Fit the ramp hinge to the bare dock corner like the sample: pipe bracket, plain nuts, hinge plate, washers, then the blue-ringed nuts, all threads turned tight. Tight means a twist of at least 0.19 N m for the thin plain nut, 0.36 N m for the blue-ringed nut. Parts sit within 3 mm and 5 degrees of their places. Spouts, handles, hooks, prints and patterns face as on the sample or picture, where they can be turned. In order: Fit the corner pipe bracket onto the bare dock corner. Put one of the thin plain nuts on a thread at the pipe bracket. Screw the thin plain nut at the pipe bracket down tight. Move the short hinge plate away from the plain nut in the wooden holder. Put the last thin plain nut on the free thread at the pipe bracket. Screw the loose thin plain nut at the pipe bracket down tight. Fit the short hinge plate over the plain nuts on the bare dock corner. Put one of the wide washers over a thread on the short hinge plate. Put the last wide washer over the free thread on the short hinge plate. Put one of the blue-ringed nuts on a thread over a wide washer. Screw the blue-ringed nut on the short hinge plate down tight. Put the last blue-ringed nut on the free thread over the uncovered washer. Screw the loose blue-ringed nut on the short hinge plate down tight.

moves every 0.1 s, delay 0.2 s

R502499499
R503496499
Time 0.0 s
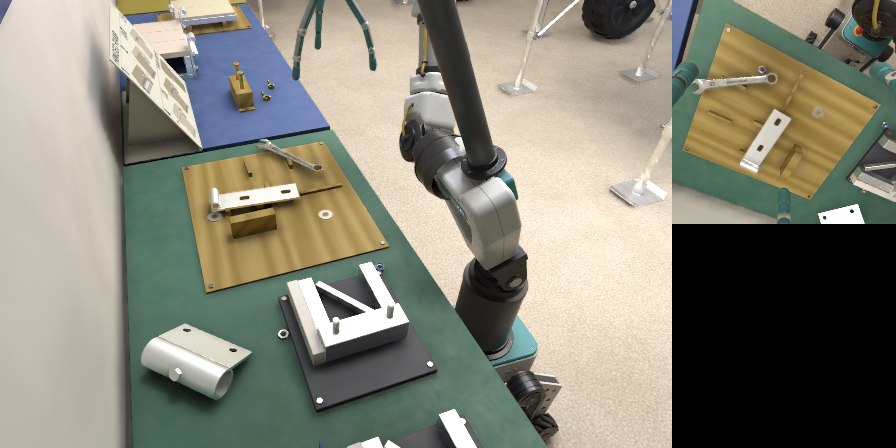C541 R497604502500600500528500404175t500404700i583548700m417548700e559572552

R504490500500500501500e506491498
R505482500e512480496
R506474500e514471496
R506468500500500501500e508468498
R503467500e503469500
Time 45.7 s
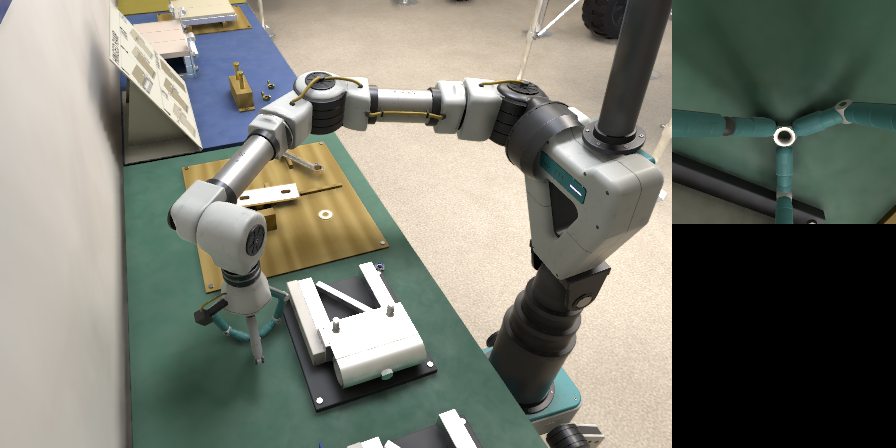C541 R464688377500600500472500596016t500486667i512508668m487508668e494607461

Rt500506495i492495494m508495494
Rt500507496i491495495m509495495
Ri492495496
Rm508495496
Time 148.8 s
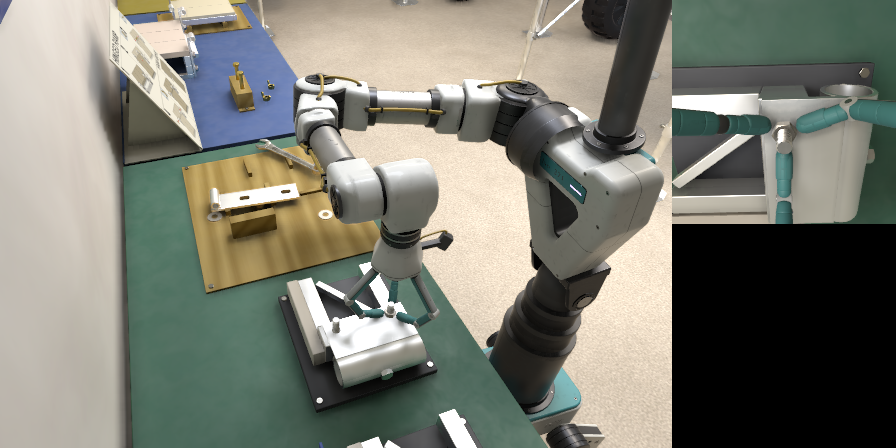C541 R525671380500600500479500402025t500481667i517509667m483510668e494609462

hold
R501499499500503501500t500502500i498499500m502498500
R501500499500509501500t500504500i496498500m504497500
R501500499500524500500t500504500i496498500
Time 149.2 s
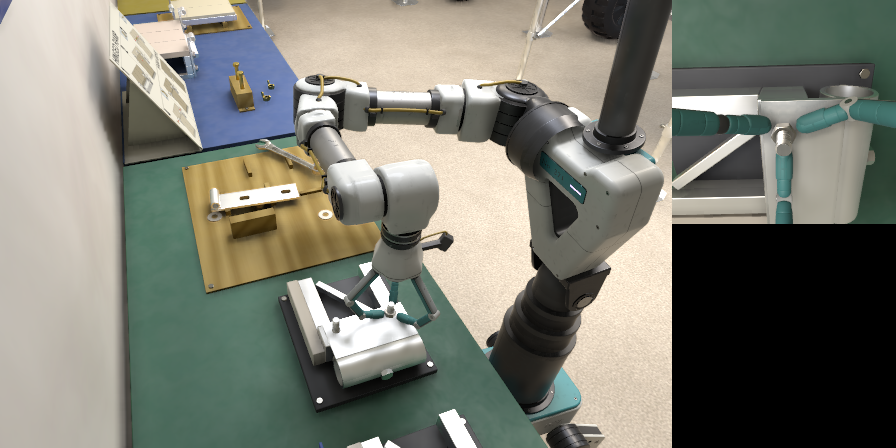C541 R525671380500600500479500402024t500482667i516509667m484509667e494609462

R501499499500540500500t500504500i496498500m504498500
R501499500500555500500t500500501i496498501m500501500
R501499499500563500500i499500500m501499499
R501499499500567500500t500509494i489494493m511493493e500494503
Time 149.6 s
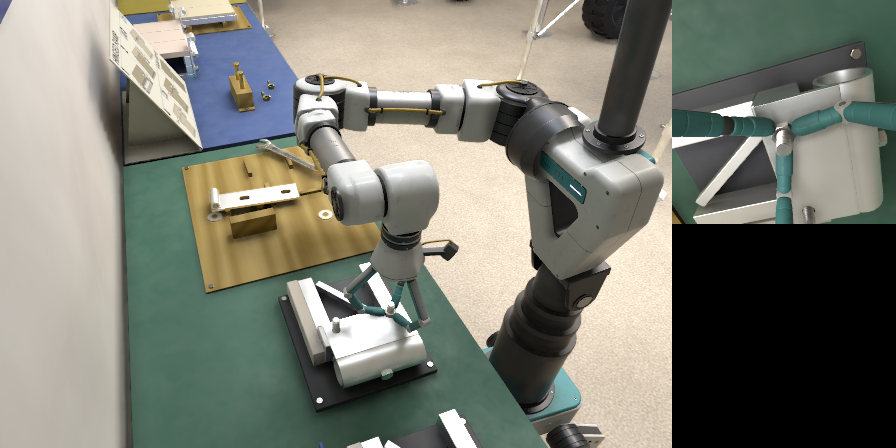C541 R525671380500600500442500419017t500485668i512507668m487508668e494608462

R501499500500568500500t500519487i479488484m522486485
R501499500500568500500t500524482i472484478m528483478
R502498500500568500500t500521486m528485479
R501498500500568500500t500518489
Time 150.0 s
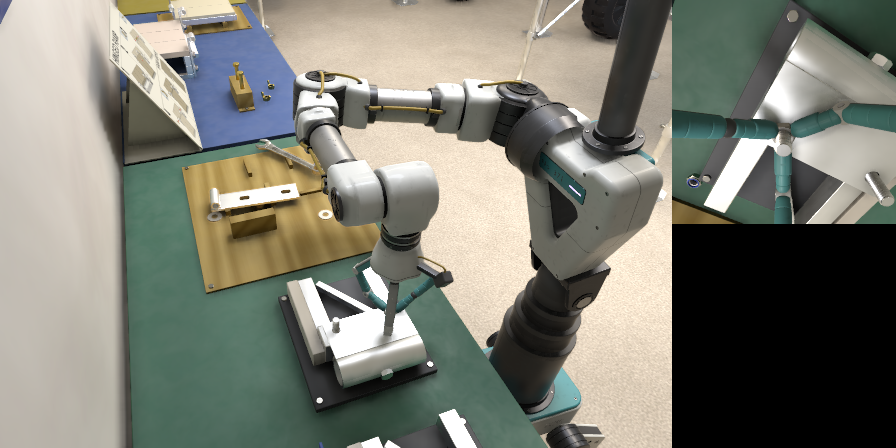C541 R525671380500600500401500486012t500490663i511508667m487506667e494606462

R501498500500568501500i473482478m529485479e501493503
R502498500500568501500
R502498500500568501500
R502498500499569500500
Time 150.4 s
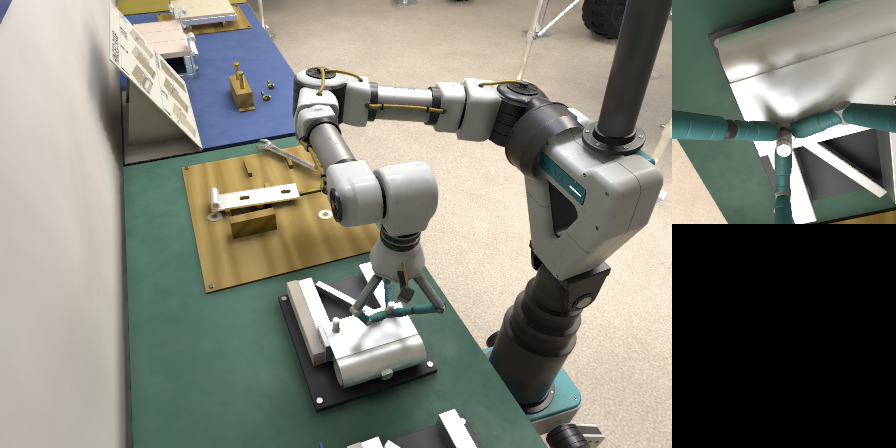C541 R525671380500600501422500563012t500490663i511508667m487506667e494604462

R502498500499569500500t500517490i473482477m529486478e501493504
R502498500500568500500
R503498500500568501500
R503498500500568501500
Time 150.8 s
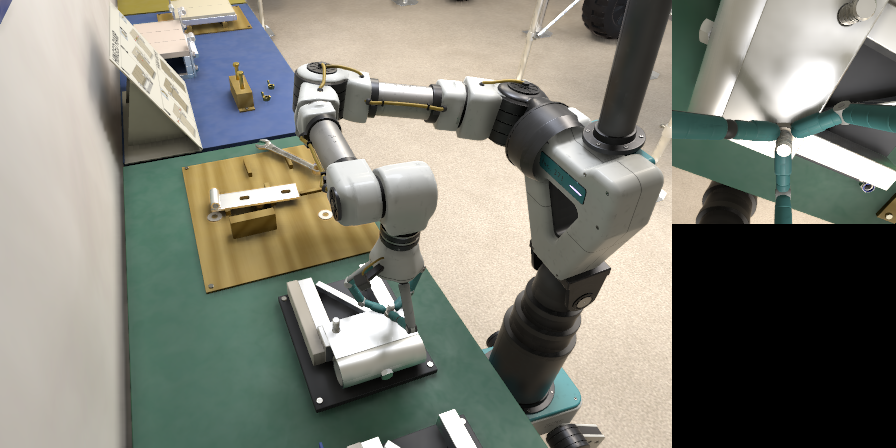C541 R525672380500600500494500600012t500490663i511508667m487506667e495602463

R503498500500568501500e501491503
R503498499500568500500
R503498499500568500500t500517491i473482476m530487478
R502498499500568500500
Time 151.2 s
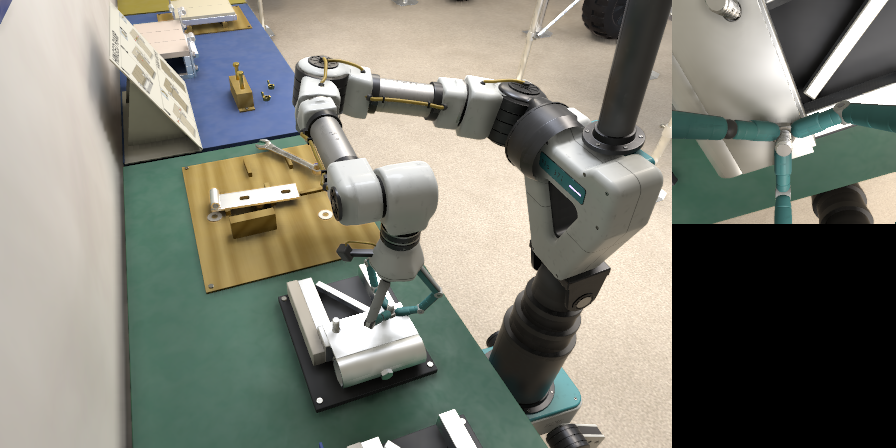C541 R525672380500600500569500573012t500489663i511507667m488506667e495599463

R502498499500566500500e502490502
R501499500500489500500
Ri467486474m525484478
Ri465487472m522483479
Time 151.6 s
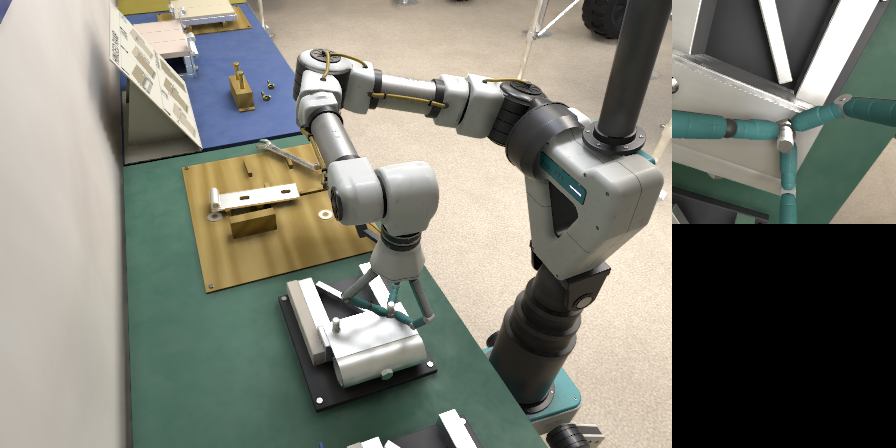C541 R525671379500600500599500516015t500488665i517504668m493510666e495596463

R500500500500482500500
Rt500518490i471485475m526484479
R501500499500501500500
R501501499500508500500
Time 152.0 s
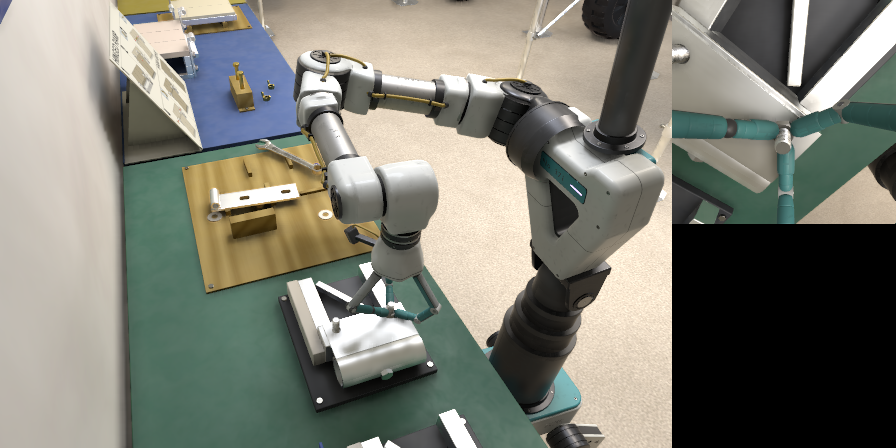C541 R525671380500600500587500549012t500488665i511506666m489508666e495597464

R501501499500514500500
R500501499500518500500
R500501499500519500500
hold
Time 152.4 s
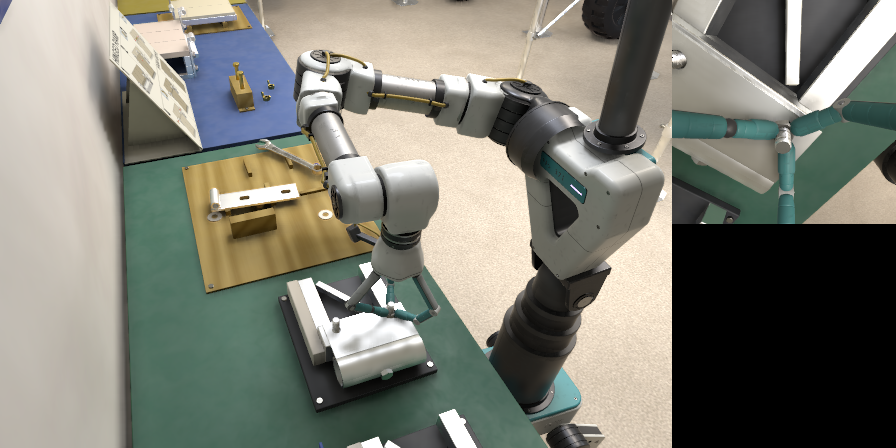C541 R525671380500600500592500539013t500488665i513506666m491509666e495597464

R500501500501508500500
Rt500518490i468487476m523482479
hold
hold
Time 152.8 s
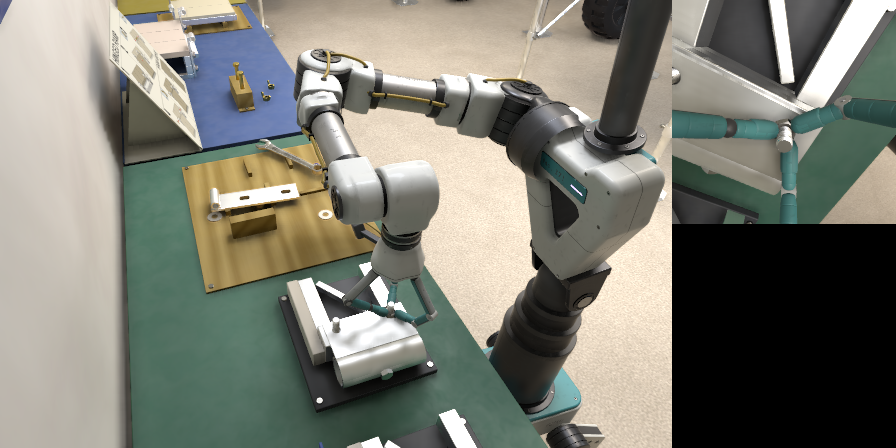C541 R525671380500600500596500529014t500488665i515505666m492510666e495597463

R501499500500500500500
hold
Ri467488475m523481479
hold
R501499500500500500500
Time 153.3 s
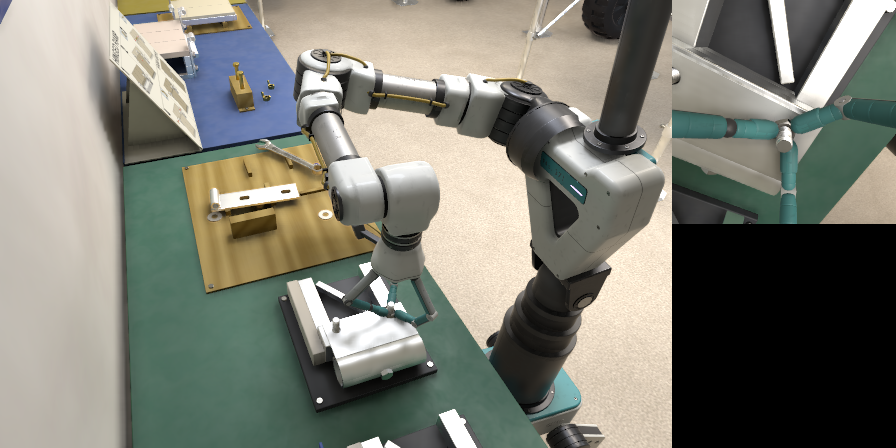C541 R525671380500600501595500530014t500488665i514505666m492510666e495597463

hold
Ri467489475m522480479
hold
Rt500516492i471487478m521483482
R501500500500501500500t500507497i485495492m510491493
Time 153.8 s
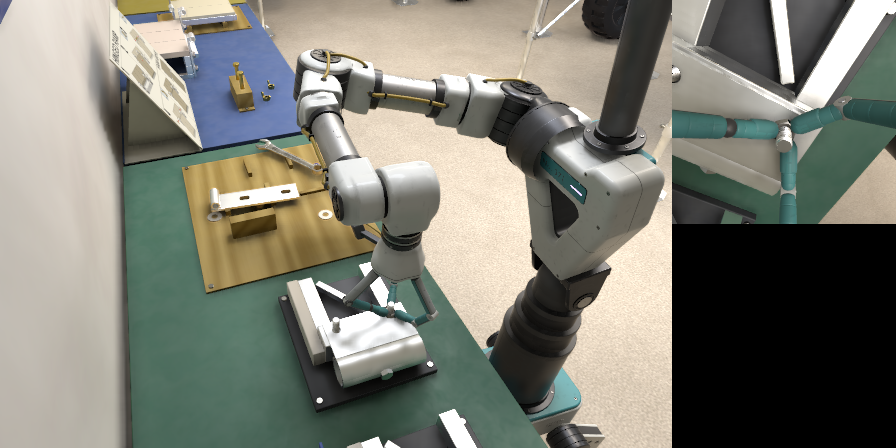C541 R525671380500600501595500531014t500488665i514505667m492509667e495597463

R500501500499500500500t500499500i499500500m501500500
R500501500499498500500i500501500m499501500
R500501500500496500500t500498500i501501500
R500501499500496500500t500497500i503501500m498501500
R501500499t500495500i504502500m497502500
R501499499t500493502i504503501m492502501
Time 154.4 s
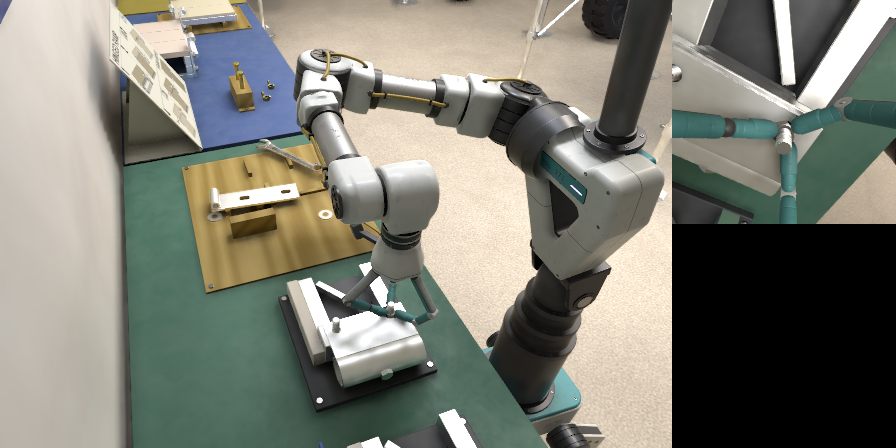C541 R525671380500600500594500534017t500486665i515506667m490511667e495597463

R501497500500499500500t500495502i502503501m492501501
Rm495499501
Ri500502500m499499500
Ri500501500m500499500
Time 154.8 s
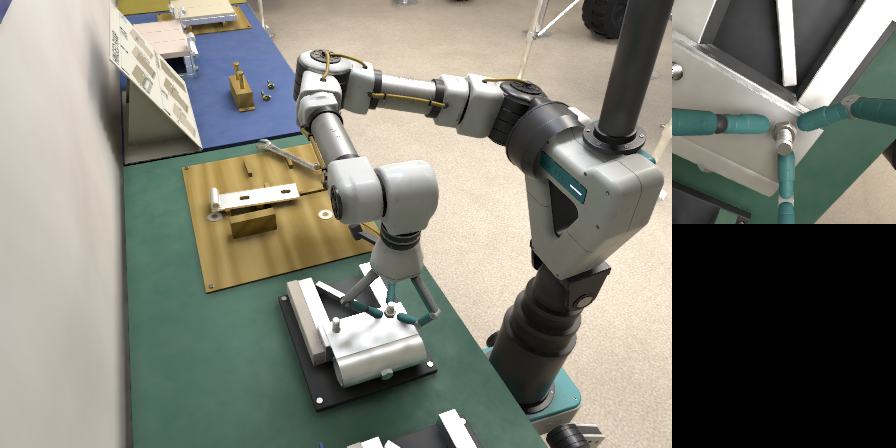C541 R524671380500600500593500536029t500479667i518509667m482512668e495597464

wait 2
R502492499
R502483499
R502469499
R501460499
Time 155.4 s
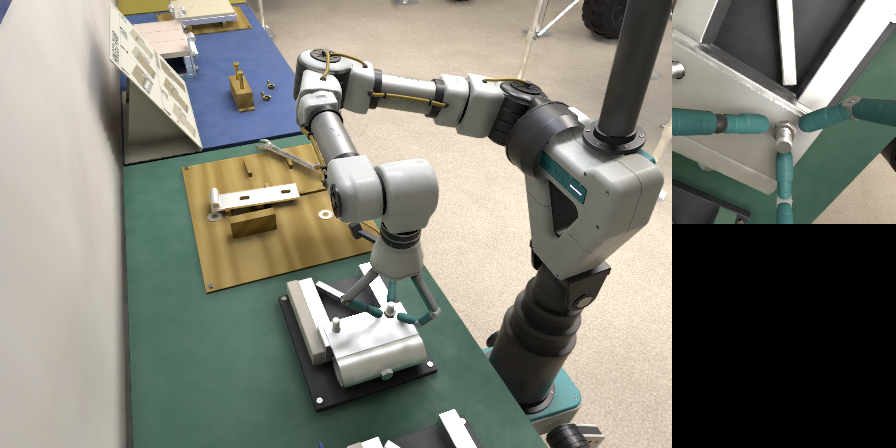C541 R525669380500600500593500536029t500479667i518510667m482511668e495596464

R501462499
R501470499
R501483499
hold
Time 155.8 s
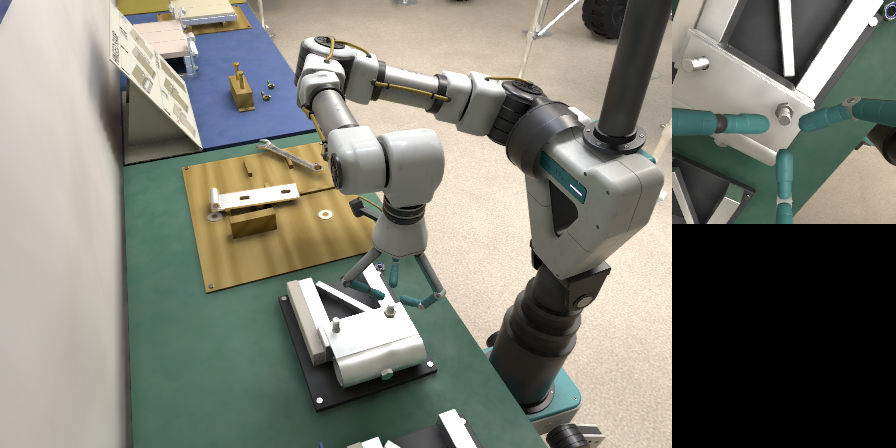C541 R525657380500600500593500536029t500479667i518510667m482511668e497590464

hold
hold
Rt500499501
Rt500490511i507504510m493504510
Rt500467526i527516526m473515526
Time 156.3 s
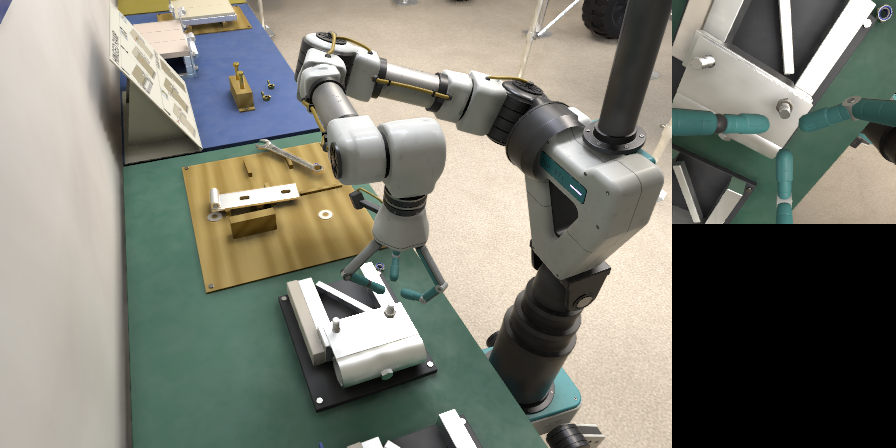C541 R525655380500600500593500536029t500479667i518510667m482511668e497589464

Rt500443529i549529530m451528530
Rt500445518i553531518m447530518
Rt500468506
Rt500484500i514508500m486508500
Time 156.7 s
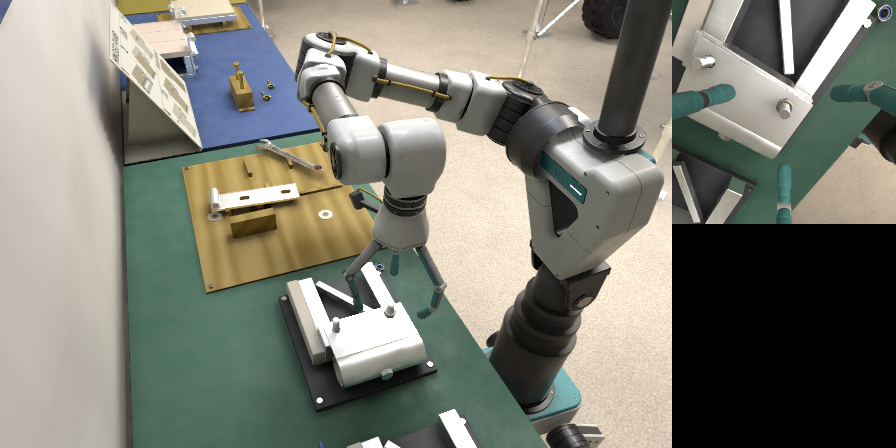C541 R525655380500600500593500536147t500420700i569540700m431540700e497589464

Rm496502500
Rm499501500
R501498500t500502500i498499500m502499500
R499492502t500509500i493496500m507496500
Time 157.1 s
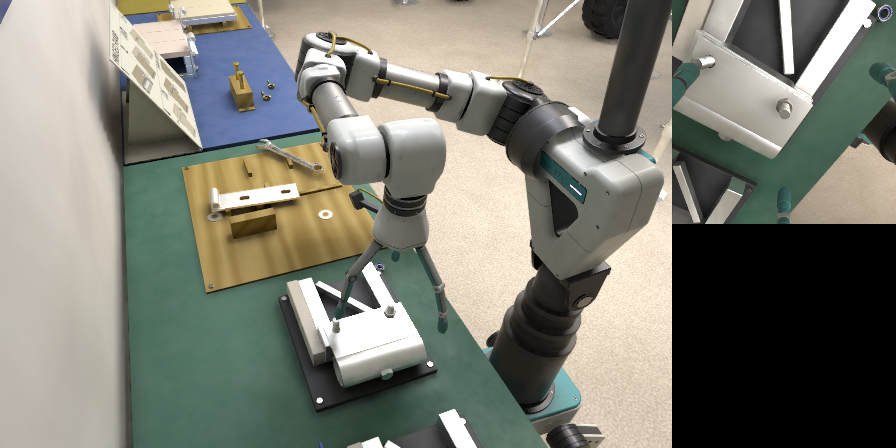C541 R525655380500600500593500536175t500404700i583548700m416548700e497589464

R496485505500501500500t500511500i491494500m510495500
R486479515t500511499i491495499m509495499
R475477526t500511499i491495499m509495499
R460481540500501500500t500511500i491495500m509494500
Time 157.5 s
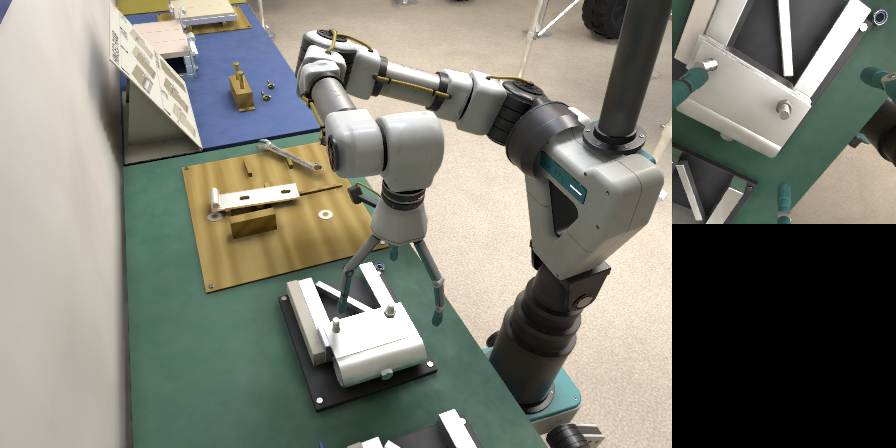C541 R523651382500600500594500535155t500416700i573542700m427542700e497588466

R451488549t500513500i489494500m511494500
R446494555500502500500t500513500i489494500m511494500e511511562
R444498557500502500500t500512500i490494500m510494500e514510558
R444498557500502500500t500512500i489494500m511494500
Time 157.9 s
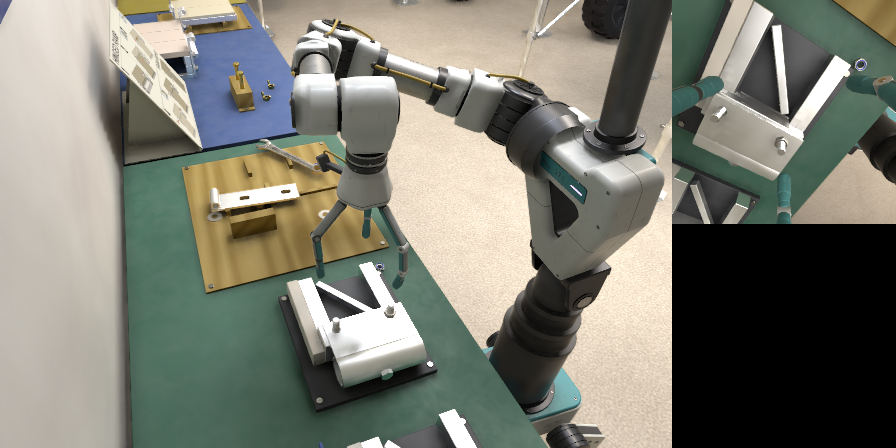C541 R507646397500600499594500534124t500433699i559535699m440535699e500590485

R444499556501502500500t500512500i489494500m511494500
R444499556501503501500t500512500i490494500m511494500
R444499556t500512500i490494500m510494500
R444499557500502501500t500512500i490494500m510494500
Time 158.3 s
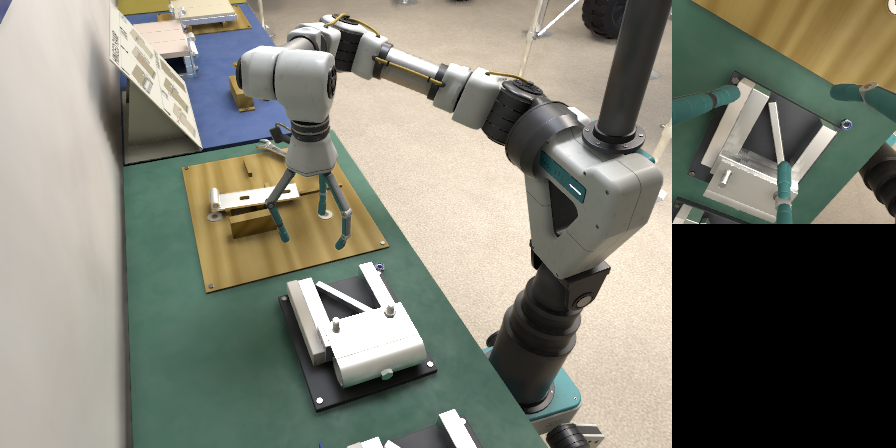C541 R486646417501600499595499532092t500449699i546527699m454527699e505593502

R444499557500502500500t500512500i490494500m510494500
R443499557500503500500t500512500i490494500m510494500
R444499556t500512500i490494500m510494500e508503514
R444499556501502501500t500505500i490494500m510494500e506500509
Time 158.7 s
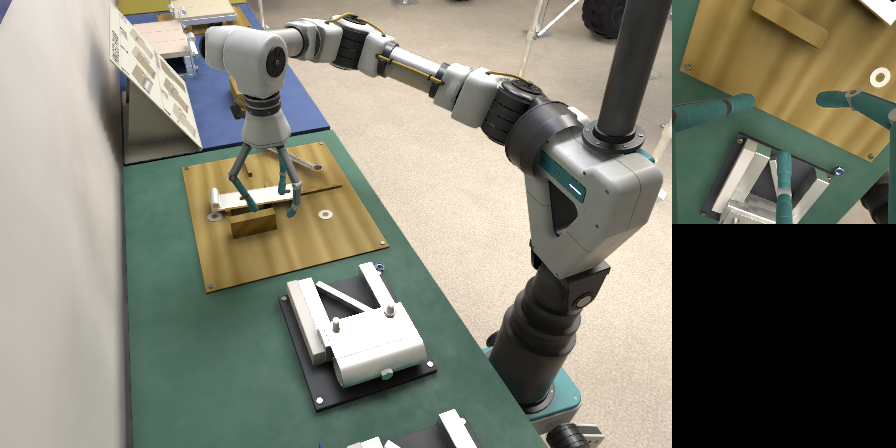C541 R466646437501600498596499529062t500465699i533519699m467519699e509597512

R444499556501502501500t500504500i496497500m504497500
R444504556500502501500t500501500i499500500m500499500
R447513553500502501500t500509498i491495497m509495497
R457526543t500501500i498499500m502499500
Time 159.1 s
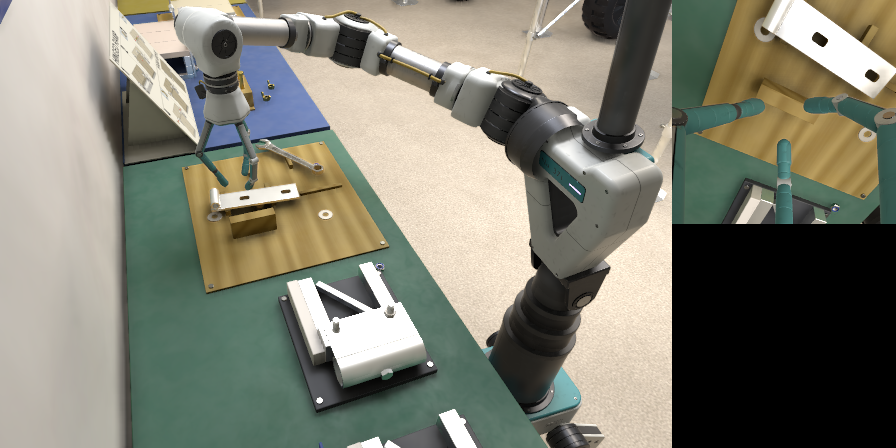C541 R445647457502600498596499527045t500473699i526515699m474514699e510597513

R469534531501501502500t500506498i492495498m509495498
R483533517t500496501i503502501m497502501
R492526509m497502501
R498514502
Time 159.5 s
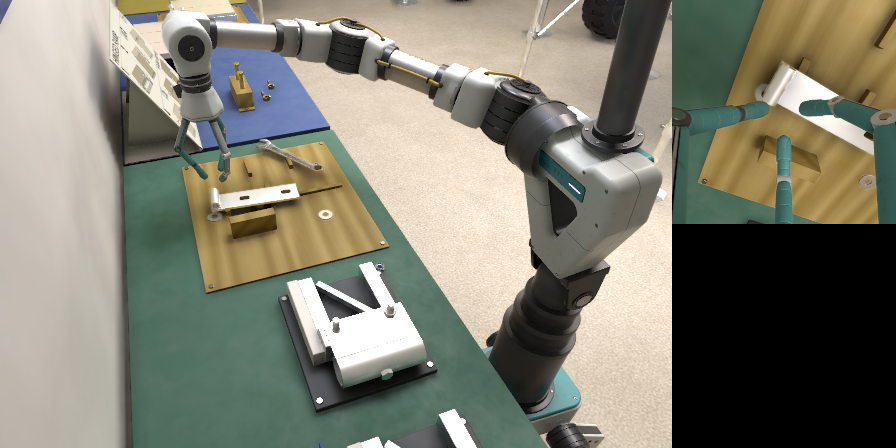C541 R432657469501600498597499525031t500478698i519511698m481511698e509601513

R501505500
hold
hold
R501506499
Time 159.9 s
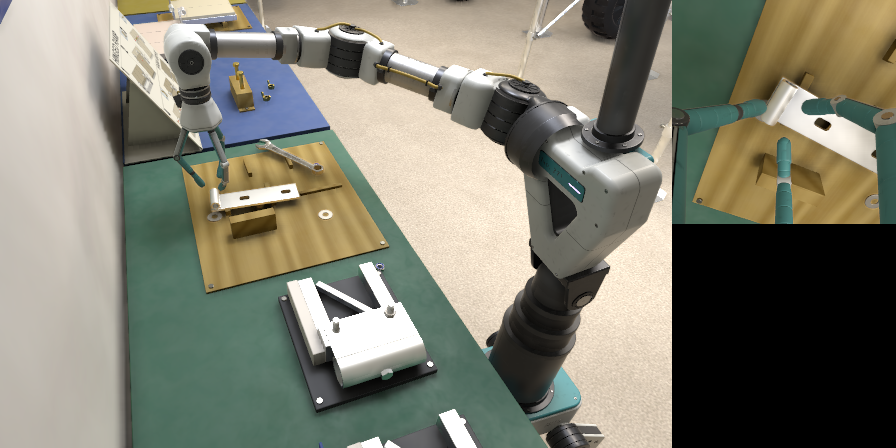C541 R431661470500600499597500525040t500473699i523513699m477513699e509602513

R501514498
R501524498
R501529498
R501525499
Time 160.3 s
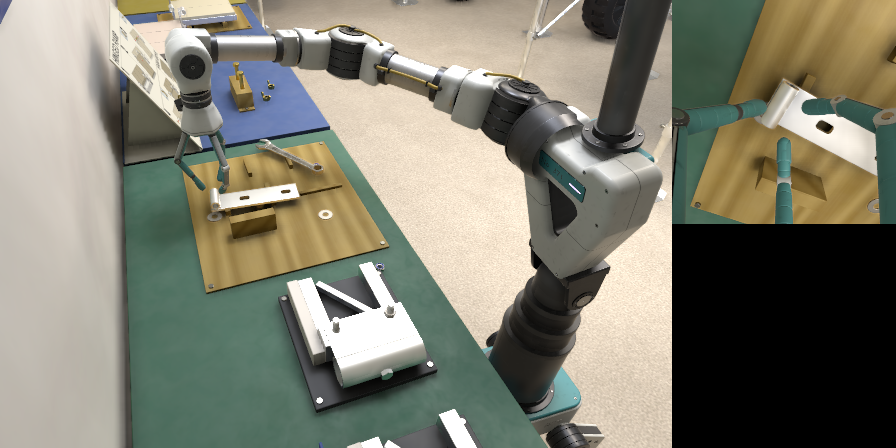C541 R431666470500600499597500525041t500473699i523513699m477513699e509604513

R502518499
R502509499
hold
Ri500500501
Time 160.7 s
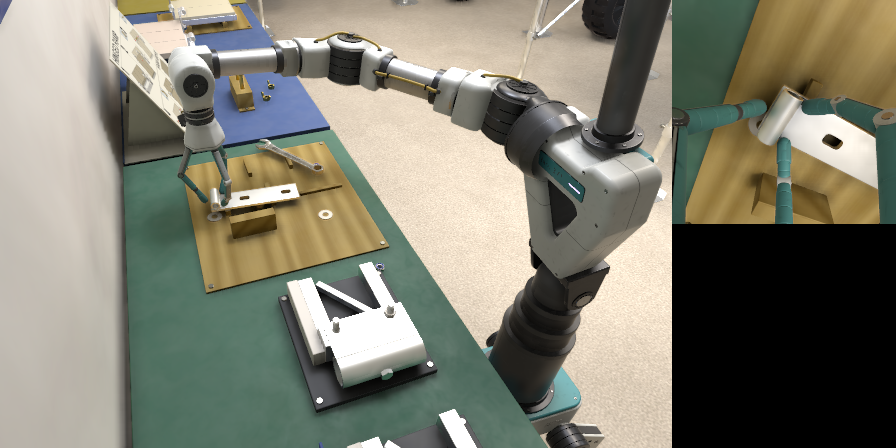C541 R431673470500600499597500525041t500473699i523513699m477513699e509608514

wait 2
Rt500505500i497498500m504498500
Ri496498500
Rt500505500m504498500
Rt500505500i497498500m504498500
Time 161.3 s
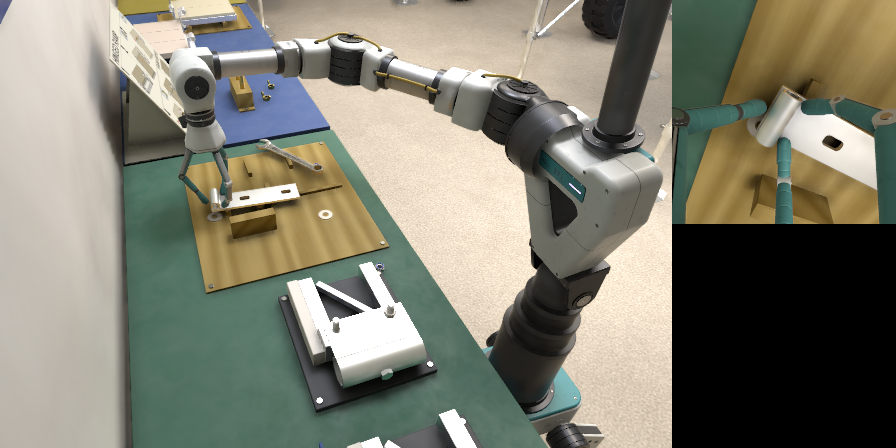C541 R431673470500600499597500525036t500476699i521512699m479512699e509608514

Rt500499500i497498501m504498500
Rt500499500m504498500
Ri497498501m504498501
Ri496498500m504497500
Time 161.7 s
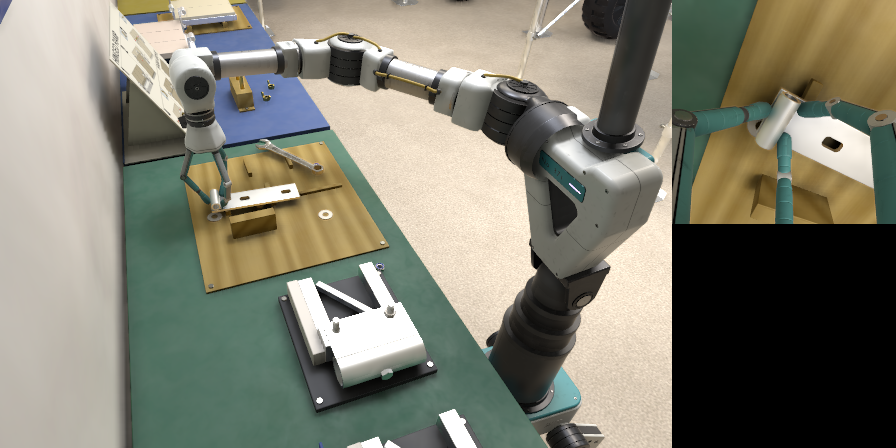C541 R431673470500600499597500525028t500478700i518510699m483510699e509608514

Ri496498500m504497500
Ri496497500m505497500
Ri496498500
Ri496498500m504497500
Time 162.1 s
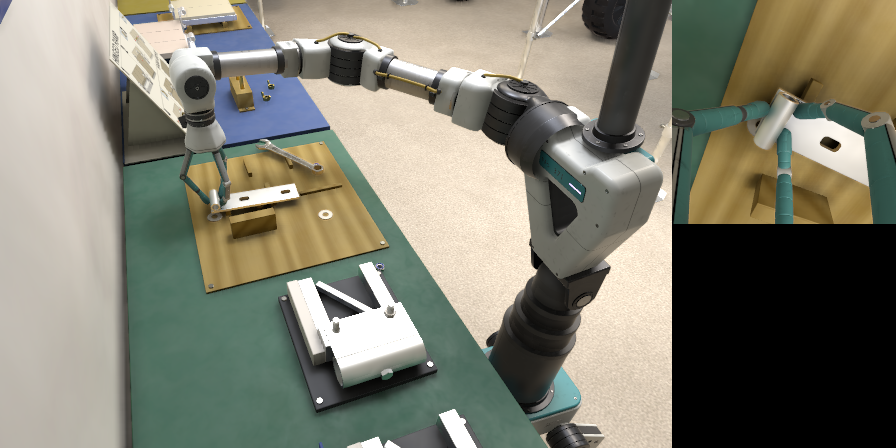C541 R431673470500600499597500525023t500477700i513508699m487507700e509608514

Ri496498500m505497500
Ri496498500m505497500
Ri496498500
Ri496497500m505497499
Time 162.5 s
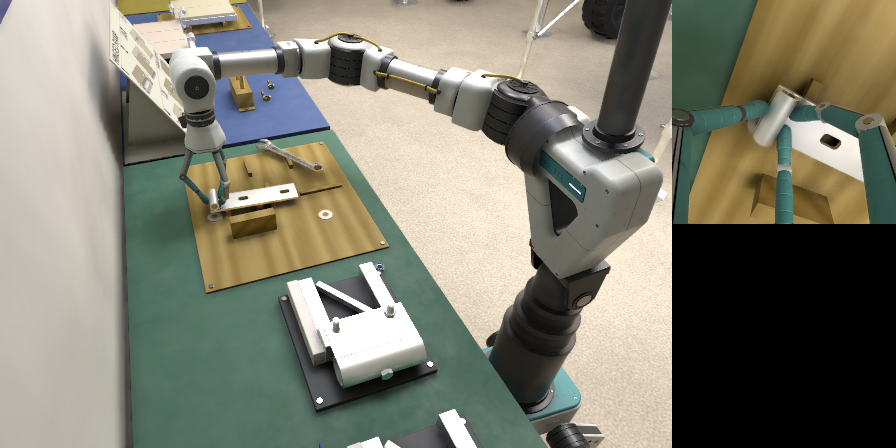C541 R431673470500600498597500525018t500476700i509506699m491506700e509608514

Ri496497500
Rt500503499i499499499m502498499
Rt500520494i481489491m521488490
Rt500535486i463479477m539477476
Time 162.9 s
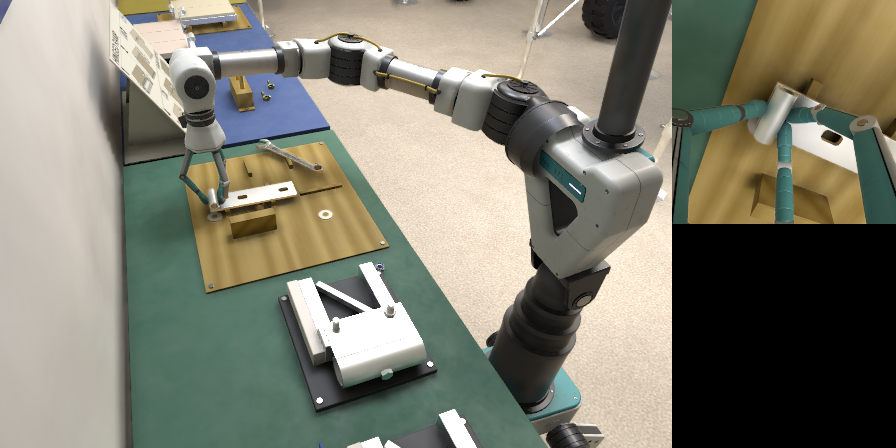C541 R431673470500600498597500525015t500475700i506504700m493505700e509608514

Rt500545479i453472466m548471465
Rt500543480
hold
hold
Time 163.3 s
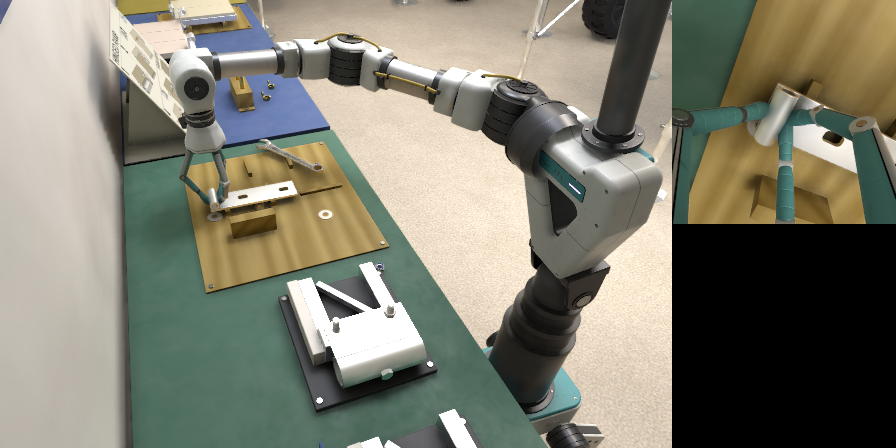C541 R431674470501600499597500525008t500479698i503503697m497504697e509608514

hold
R501498499
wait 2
R501494499
R502489498
R504482497
R506476495
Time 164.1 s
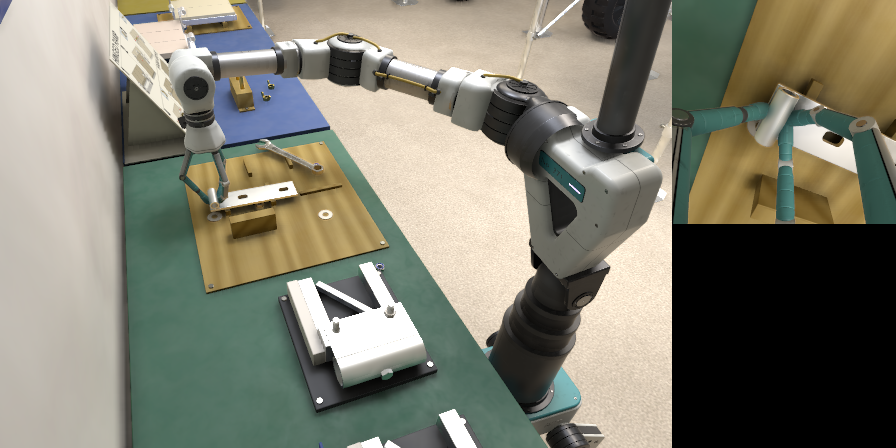C541 R431673470501600499597500525008t500479698i503503697m497504698e509607514

R511469491
R517464485
R529465475501499500500e503486502
R539471465e505487504
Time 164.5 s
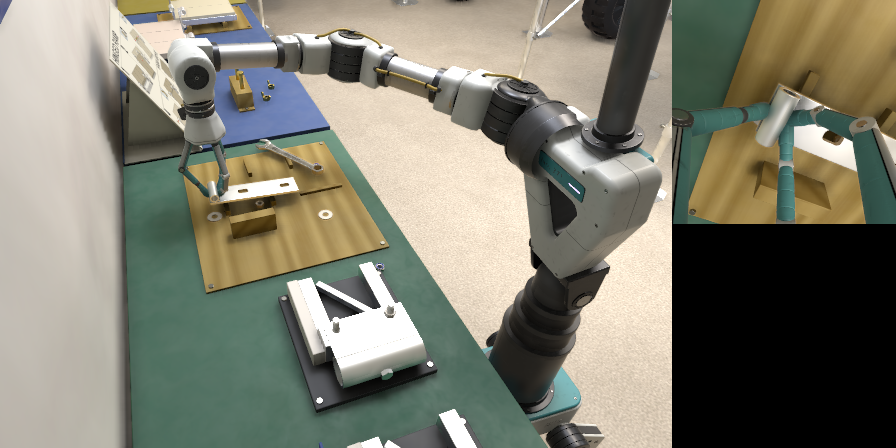C541 R433665468500600498597500525008t500480698i503504698m497504698e510604515

R547481458501498499500
R551490455500498499500
R552497455500497499500
R552502455
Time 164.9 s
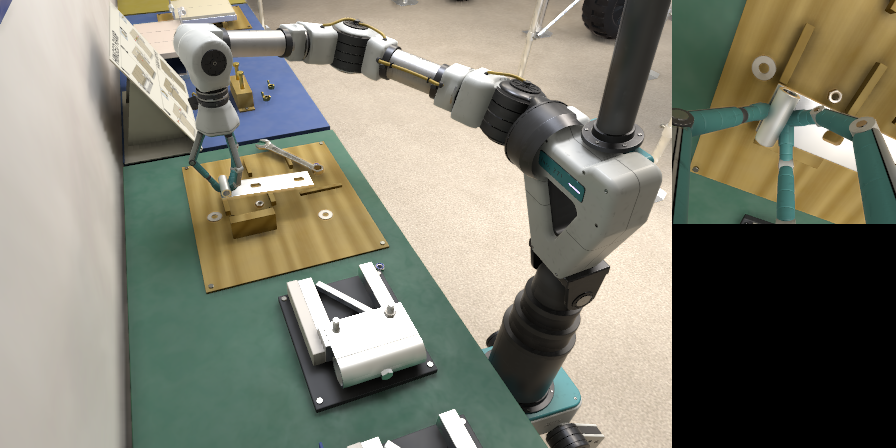C541 R446656456500600500596501527008t500480698i503504698m497504698e511600516

R550511456500497499500
R546522459
R535534469500498499500
R524539478
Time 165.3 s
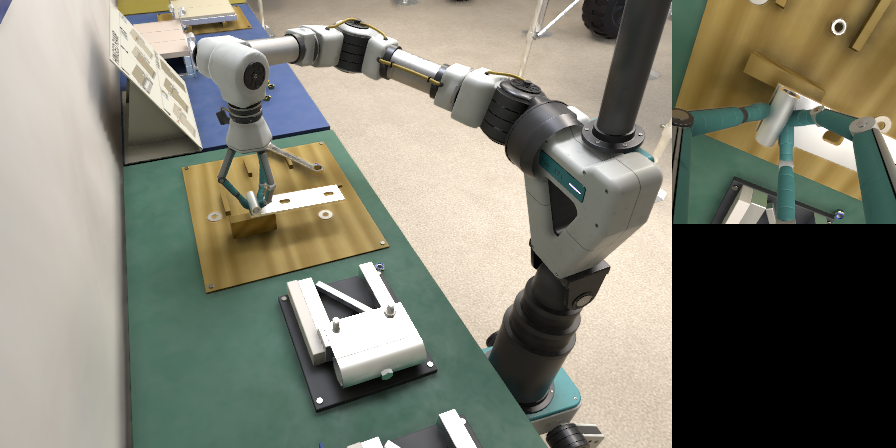C541 R464658441499600500595501530008t500480698i503504698m497504698e511602515

R515537487500499499500
R509531493e499510500
R505522496
R503513498
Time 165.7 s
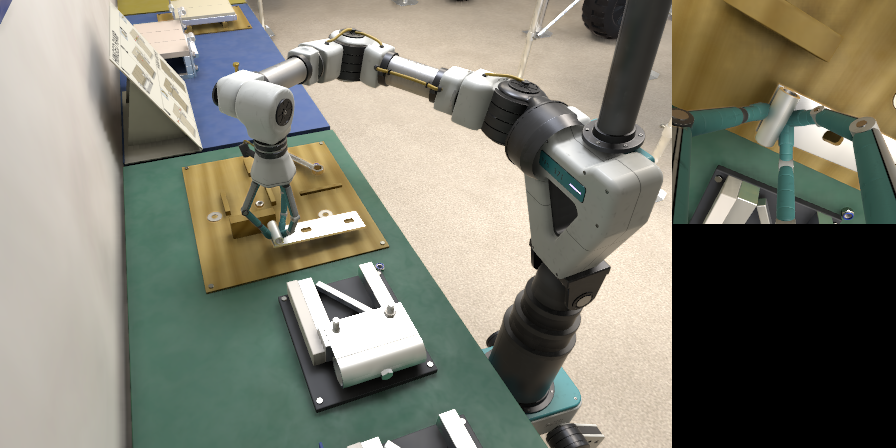C541 R472671434500600500595500531008t500480698i503504698m497504698e509607514

R502506499
R502502499
hold
Rm545471467
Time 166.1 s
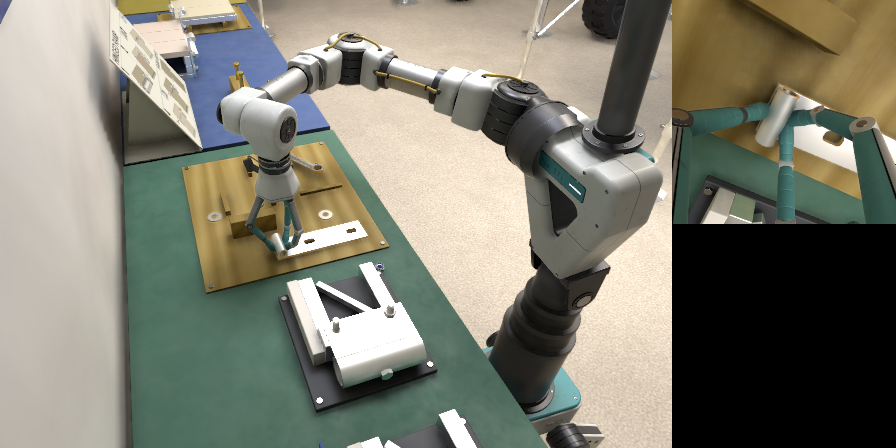C541 R473677433501600500595499531008t500479698i503504697m497504697e509607514

hold
R501499499500500501500t500532487i464478477m536477477
Rt500511496i487492494m513492494
Rt500499500i500500501m500500501
Rt500499500i501501500m499501500
R501498500i501501500m499501500
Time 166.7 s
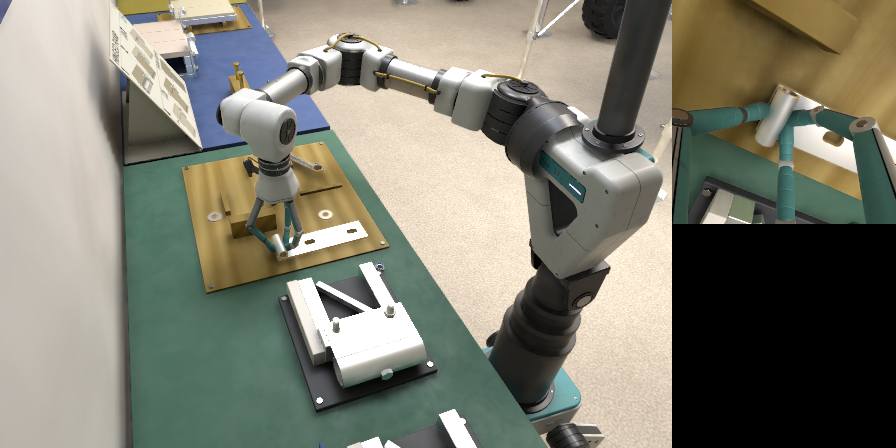C541 R473677433501600500595499531009t500478698i504504698m496504698e509607514

Rt500500499i502501499m499501499
Rt500496500i506503500m494503500
R501497499t500488501i517509501m484508501
Rt500486501i518509501m482508501
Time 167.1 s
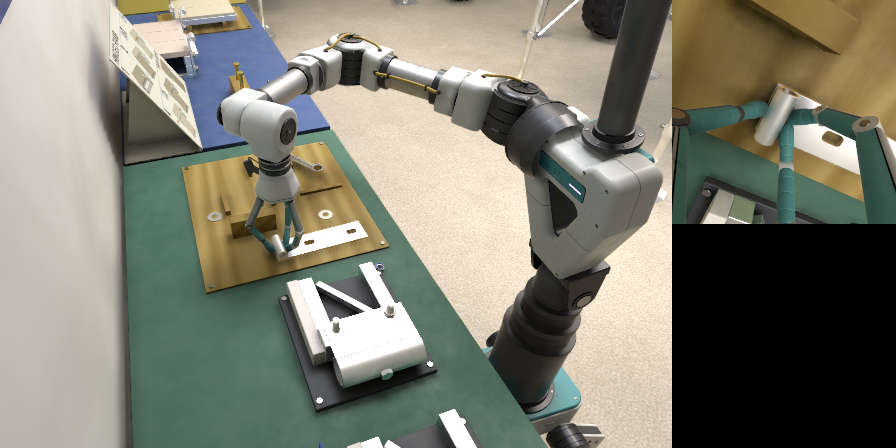C541 R473677433500600500595500531015t500475698i506506698m494506698e509607514

R502496499t500494501i512505501m488505501
R502495500t500502500
R502491500t500505500
R501487500t500505500m499500500
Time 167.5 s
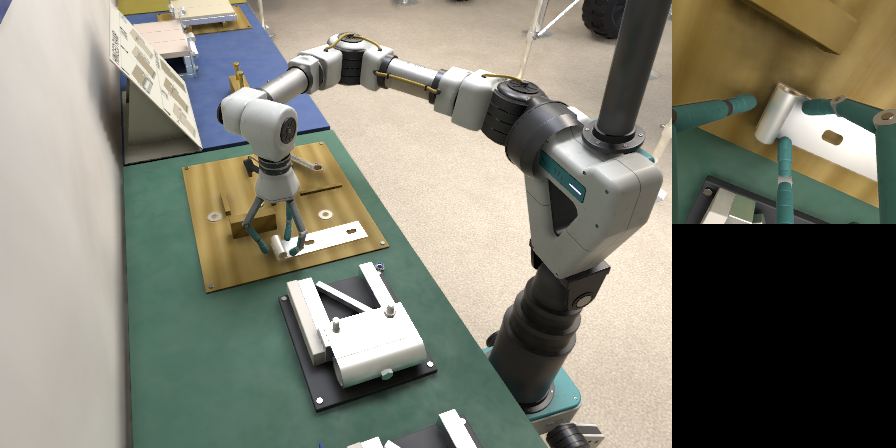C541 R473676433500600500595500531049t500463700i524514699m477514699e509607514

R501481499t500505500
R501475499t500504500
R501469499
R501467499
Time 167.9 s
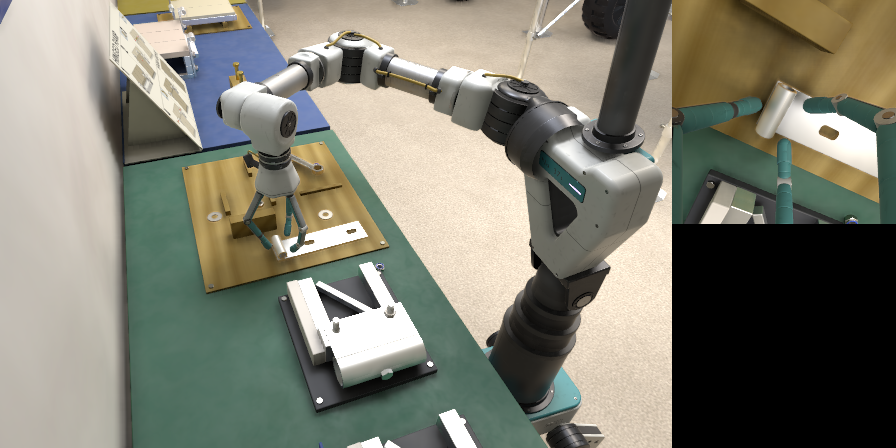C541 R473672433500600500595500531045t500470699i525514699m476514699e510605514

R501476499
R501487499
hold
hold
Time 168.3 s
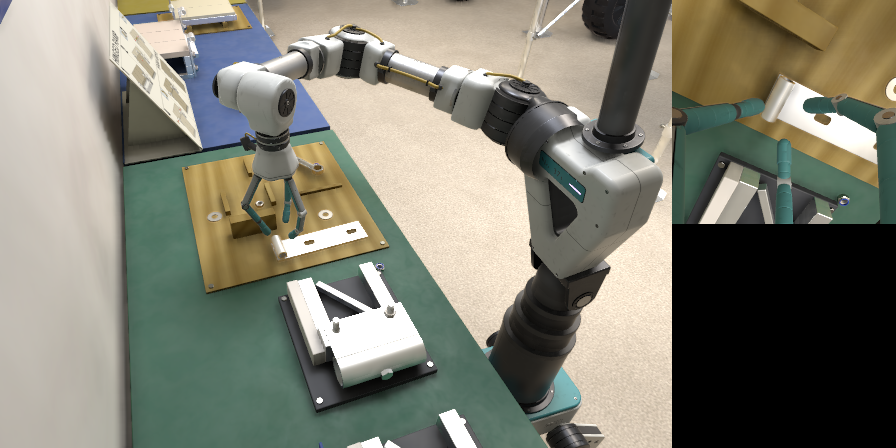C541 R473662433500600500595500531044t500471699i525514699m476514699e509602513

R500492502
R498485507
R493479520500496500500
R487477534500491500500
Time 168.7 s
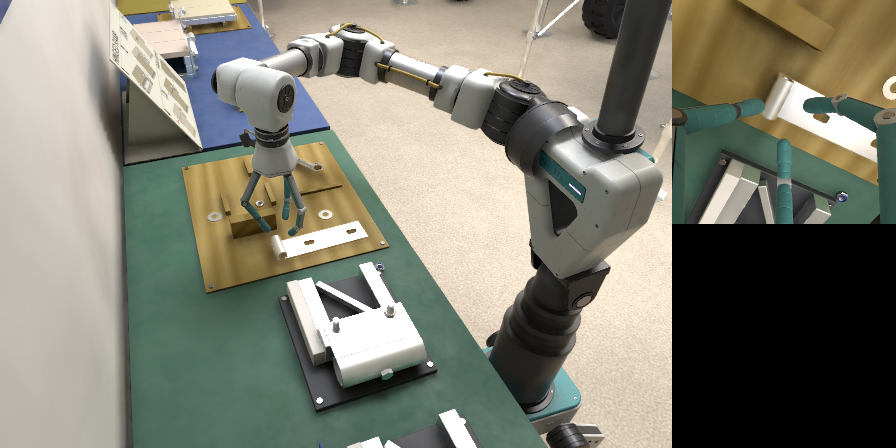C541 R472660434500600500595500531044t500471699i525514699m476514699e510602514

R479482551500486500500
R474489564500482500500e522502529
R471501570500477500500e524505530
R472513568501474501500
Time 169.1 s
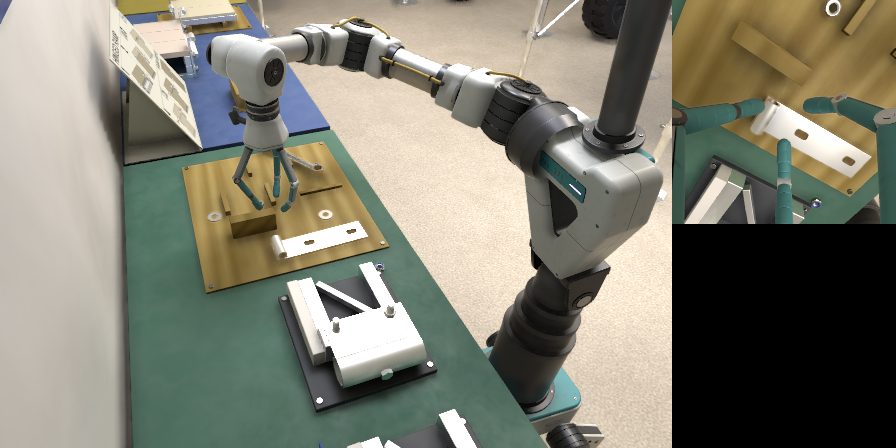C541 R466654449500600500590500544044t500471699i525514699m476514699e515601521

R477527555501476501500
R484536539501480501500
R491534522501487500500
R496526510500493501500
